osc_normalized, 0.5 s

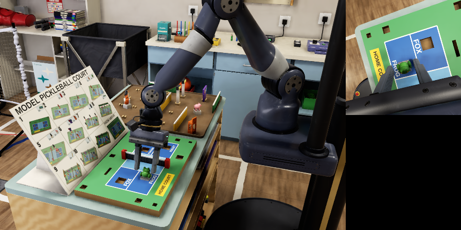R 434 347 64, 1 36 -93, 100 -3 -1, 45. Base. Camera 120 1118 656, 25 -86 -44, -96 -29 1

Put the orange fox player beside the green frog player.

[0.269, -0.473, 0.266, -0.027, -0.007, -0.074, 0.25, 0.000, 0.000, 0.000]
